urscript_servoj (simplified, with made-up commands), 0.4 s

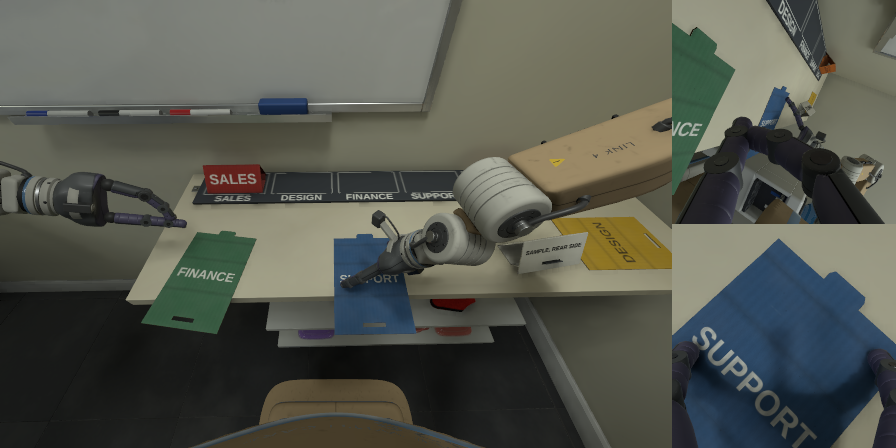R joints 107 20 -120 123 -42 -28 -130, 391 -74 775, 37 36 -86, 68 -73 -1, 126, tips 0 -74 146, 0 73 147. L joints 86 77 -90 94 -34 49 -105, 433 308 903, 25 -88 -41, 44 -27 86, 0, tips 0 -21 138, 0 -34 158. Torso joints 376. Base. Head 0 50. Camera 111 2 1240, 64 0 -77, 0 -100 0
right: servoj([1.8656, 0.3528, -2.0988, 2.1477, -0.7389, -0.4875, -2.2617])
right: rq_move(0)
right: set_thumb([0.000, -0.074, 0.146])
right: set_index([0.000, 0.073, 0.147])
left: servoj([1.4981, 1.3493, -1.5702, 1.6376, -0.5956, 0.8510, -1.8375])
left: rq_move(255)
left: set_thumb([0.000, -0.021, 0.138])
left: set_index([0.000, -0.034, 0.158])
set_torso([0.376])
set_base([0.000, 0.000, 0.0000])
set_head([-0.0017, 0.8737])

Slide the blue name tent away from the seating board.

right: servoj([1.8662, 0.3498, -2.1055, 2.1480, -0.7509, -0.4779, -2.2643])
right: rq_move(21)
right: set_thumb([0.000, -0.069, 0.148])
right: set_index([0.000, 0.068, 0.149])
left: servoj([1.4997, 1.3490, -1.5700, 1.6372, -0.5977, 0.8505, -1.8375])
left: rq_move(254)
left: set_thumb([0.000, -0.033, 0.128])
left: set_index([0.000, -0.018, 0.157])
set_head([-0.0034, 0.8741])
